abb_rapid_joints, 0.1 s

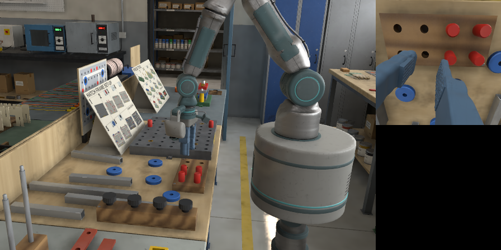R joints -26 29 131 -3 19 27, 388 170 106, 1 -2 -100, -4 100 -2, 34. Torso joints 254. Base. Camera -126 1266 598, 40 -86 -31, -90 -43 2
MoveAbsJ [-26.0,29.1,131.4,-3.1,19.4,26.6], vmax, fine, tool0;
g_MoveTo 34.3;
Set_torso [253.8];
Set_base [0.0,0.0,0.0];

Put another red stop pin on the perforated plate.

MoveAbsJ [-30.4,30.9,129.7,-0.6,19.2,28.6], vmax, fine, tool0;
